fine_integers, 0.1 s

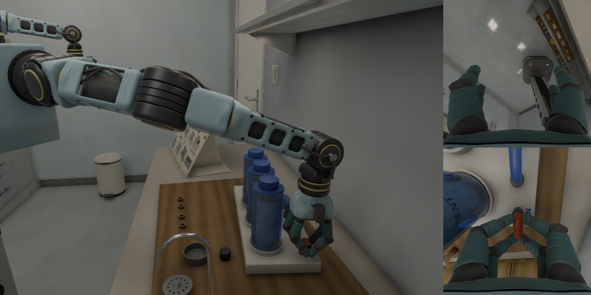R 285 -713 71, -2 2 -100, 55 -83 -3, 8, tips 18 -11 129, 19 13 129, -19 5 130, -19 -4 129. L 446 322 325, 0 0 -100, 0 -100 0, 112, tips 19 66 131, 19 -66 131, -19 -66 131, -19 66 131. Base. Camera -249 -842 470, 79 52 -32, 55 -84 0
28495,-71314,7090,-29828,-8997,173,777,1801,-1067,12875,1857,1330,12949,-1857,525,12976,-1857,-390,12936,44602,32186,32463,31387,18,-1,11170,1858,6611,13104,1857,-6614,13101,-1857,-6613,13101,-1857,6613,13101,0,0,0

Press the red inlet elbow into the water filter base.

28441,-71137,7399,-29762,-9006,430,0,1818,1641,11249,1857,-2759,9941,-1857,-3231,9704,-1857,3336,9679,44784,31869,32529,31407,17,-15,11170,1858,6611,13104,1857,-6614,13101,-1857,-6613,13101,-1857,6613,13101,0,10,2
